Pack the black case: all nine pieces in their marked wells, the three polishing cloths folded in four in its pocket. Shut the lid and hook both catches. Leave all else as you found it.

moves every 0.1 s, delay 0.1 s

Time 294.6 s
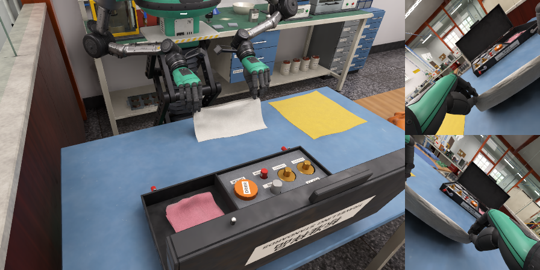C537 R496613438516593467541464417000t512546622i518556626m502556626r487548622l472550609e400585509 L547614460513593467467536587000t517451621i523442627m504448624r488451622l472450609e589563561

R501488497512500506500 L501487498512500505500
R501487497513500507500 L501487498514500506500
R500487498514500508500 L501486498515500506500
R500488499514500507500 L500486499515500506500
R501488499513500507500 L500487499514500505500
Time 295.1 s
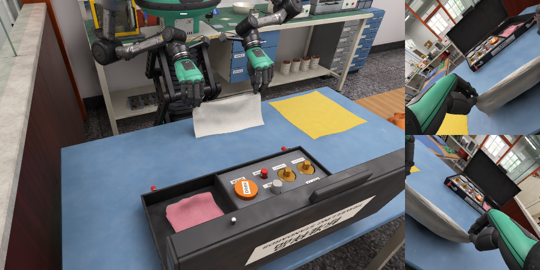C537 R496607437504599491544490411000t512546622i518556626m502556626r487548622l472550609e412591501 L547607460503600491464509593000t517451621i523442627m504448624r488451622l472450609e592562553

R501488499512500506500 L500488499512500505500
R500490500508500504500e517503483 L500490500508500503500
R500493500505500503500e506500484 L500493500505500502500
Re501499490 L500496500
L500498500
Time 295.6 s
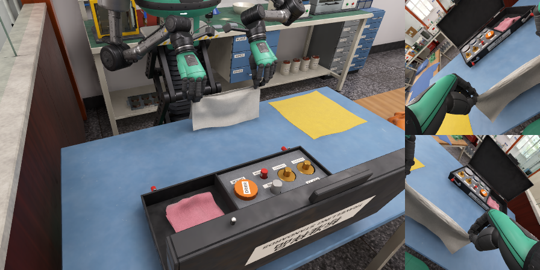C537 R496603438497600504545505411000t512546622i518556626m502556626r487548622l472550609e419593493 L547603460498600505464495593000t517451621i523442627m504448624r488451622l472450609e592562548

hold
hold
hold
hold
hold
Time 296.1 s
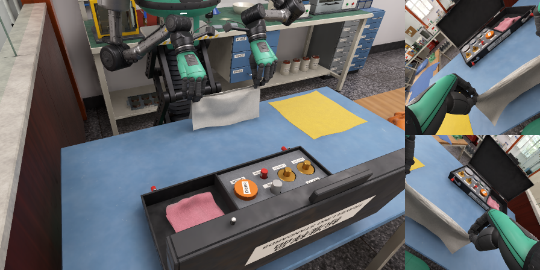C537 R496603438497600504545505411000t512546622i518556626m502556626r487548622l472550609e419593493 L547603460498600505464495593000t517451621i523442627m504448624r488451622l472450609e592562548

hold
hold
hold
hold
hold
